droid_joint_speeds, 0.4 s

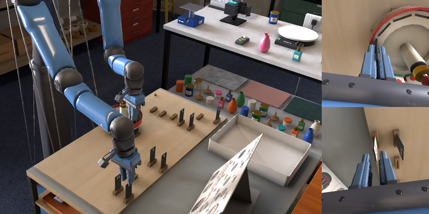R joints 12 41 51 6 -91 -102, 664 -312 121, 4 10 -99, -100 0 -4, 18. L joints -33 12 99 0 -111 111, 435 -14 122, 0 0 -100, -98 21 0, 6. Torso joints 830. Base. Camera 1314 -1081 1066, -48 69 -54, 80 60 6

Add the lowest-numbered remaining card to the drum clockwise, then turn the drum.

[0.00, 0.00, 0.00, 0.00, 0.00, 0.00, 0.81, 0.13, -0.08, 0.10, -0.01, -0.04, 0.80, 1.00, 0.000, 0.000, 0.000, 0.000]
